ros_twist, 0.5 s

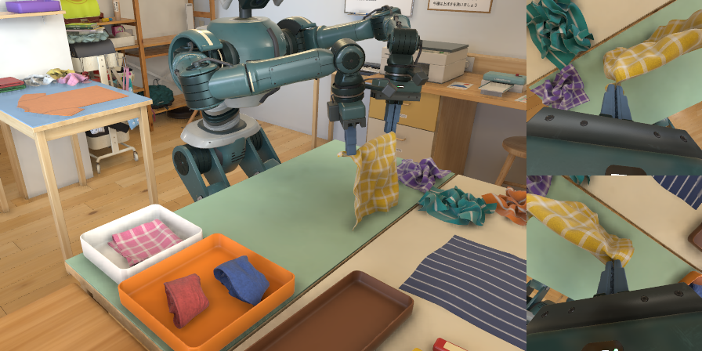R 532 -175 195, 4 14 -99, 70 -71 -7, 3. L 530 8 196, 3 -14 -99, -65 -75 8, 2. Base. Camera 1028 -982 565, -62 66 -42, 73 69 -1

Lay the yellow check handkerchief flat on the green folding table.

right_twist: {linear: {x: -0.063, y: 0.001, z: -0.053}, angular: {x: 0.00, y: 0.00, z: 0.00}}
right_gripper: {position: 0.004}
left_twist: {linear: {x: -0.062, y: 0.001, z: -0.053}, angular: {x: 0.00, y: 0.00, z: 0.00}}
left_gripper: {position: 0.003}
cmd_vel: {linear: {x: 0.000, y: 0.000}, angular: {z: 0.000}}
